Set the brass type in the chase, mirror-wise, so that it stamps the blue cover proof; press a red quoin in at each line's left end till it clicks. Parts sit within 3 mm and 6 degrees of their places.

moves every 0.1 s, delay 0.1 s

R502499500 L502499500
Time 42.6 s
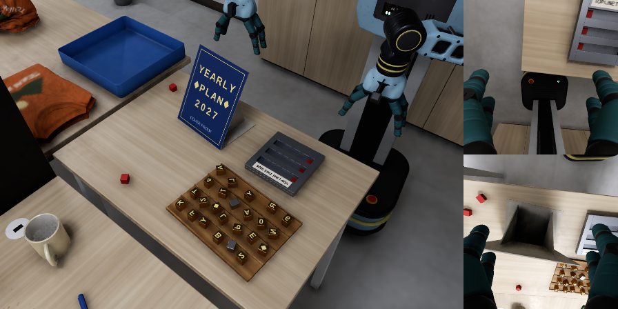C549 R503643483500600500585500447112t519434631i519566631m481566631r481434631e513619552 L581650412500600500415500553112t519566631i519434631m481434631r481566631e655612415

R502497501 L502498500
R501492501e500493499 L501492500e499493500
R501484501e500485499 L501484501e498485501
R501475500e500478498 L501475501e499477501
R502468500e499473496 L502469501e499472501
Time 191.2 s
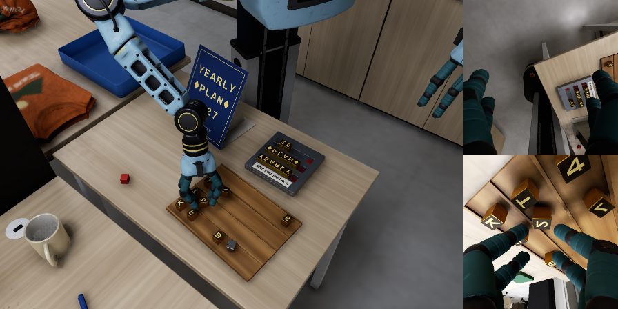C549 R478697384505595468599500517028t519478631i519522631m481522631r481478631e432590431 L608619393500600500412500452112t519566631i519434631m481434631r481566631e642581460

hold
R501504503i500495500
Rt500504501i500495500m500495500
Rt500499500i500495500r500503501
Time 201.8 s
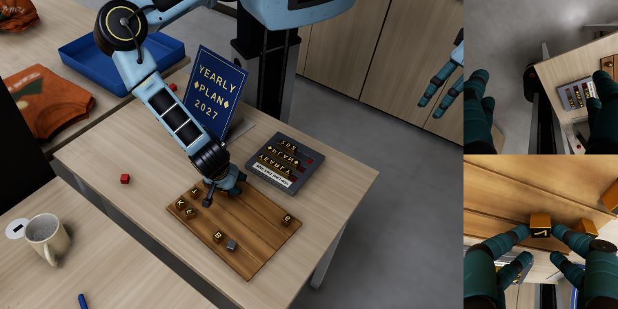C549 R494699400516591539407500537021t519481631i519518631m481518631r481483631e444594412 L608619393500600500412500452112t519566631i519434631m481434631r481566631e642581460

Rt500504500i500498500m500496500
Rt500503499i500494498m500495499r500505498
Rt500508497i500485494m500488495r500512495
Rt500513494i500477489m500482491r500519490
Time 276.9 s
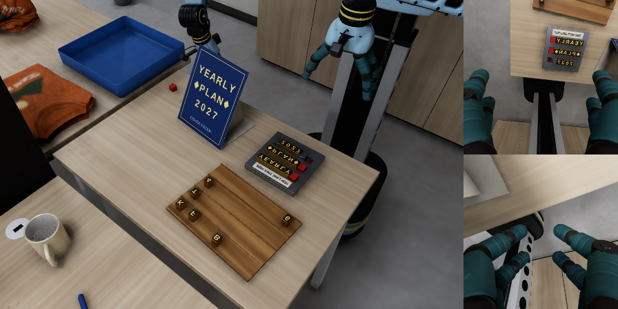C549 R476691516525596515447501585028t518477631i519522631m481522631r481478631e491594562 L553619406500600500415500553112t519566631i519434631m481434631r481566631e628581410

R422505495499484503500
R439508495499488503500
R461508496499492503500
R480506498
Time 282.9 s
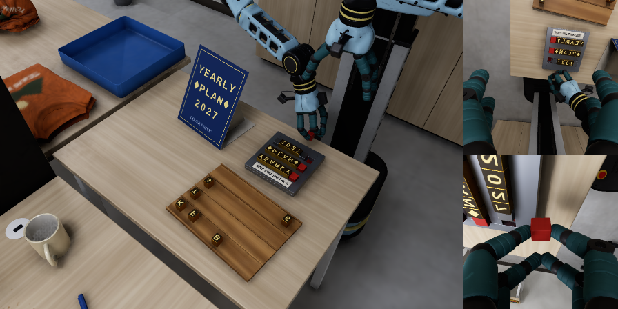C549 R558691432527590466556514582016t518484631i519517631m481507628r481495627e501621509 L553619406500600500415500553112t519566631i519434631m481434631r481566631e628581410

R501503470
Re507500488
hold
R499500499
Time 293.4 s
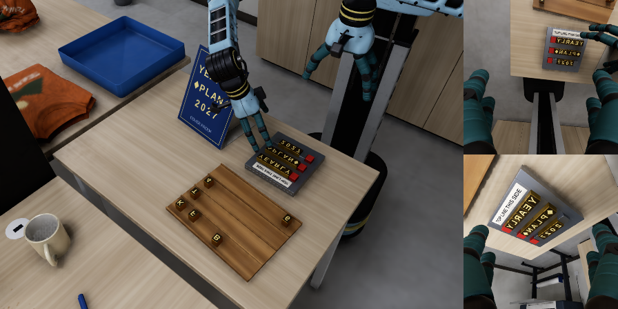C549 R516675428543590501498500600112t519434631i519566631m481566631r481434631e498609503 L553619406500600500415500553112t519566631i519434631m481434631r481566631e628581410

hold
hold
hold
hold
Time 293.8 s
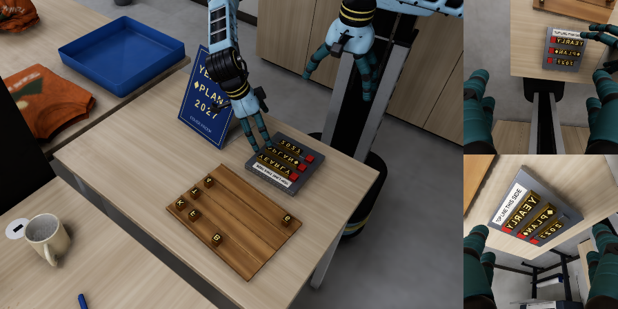C549 R516675428543590501498500600112t519434631i519566631m481566631r481434631e498609503 L553619406500600500415500553112t519566631i519434631m481434631r481566631e628581410

done
